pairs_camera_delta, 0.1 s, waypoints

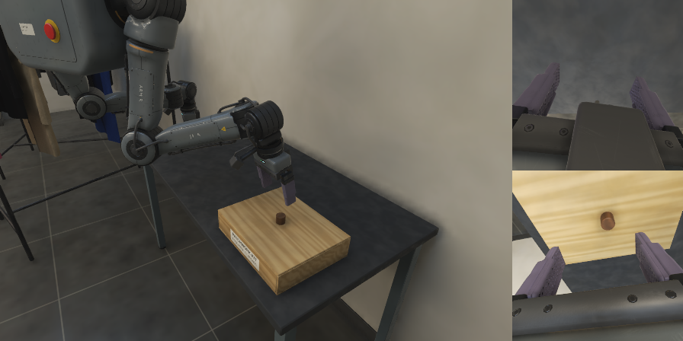R 57 52 816, 19 79 58, -55 -41 73, 92. L -288 -151 1375, -2 85 53, 31 51 -80, 94. Base. Camera 1402, 1 -88 -48

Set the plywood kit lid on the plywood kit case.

R: position x=+0 y=-3 z=-5 rotation rx=+0.2 ry=+0.2 rz=-0.3 | L: position x=+0 y=+0 z=+1 rotation rx=+0.7 ry=+0.0 rz=+0.0 | base forward=+0 left=+0 turn_left=+0.0
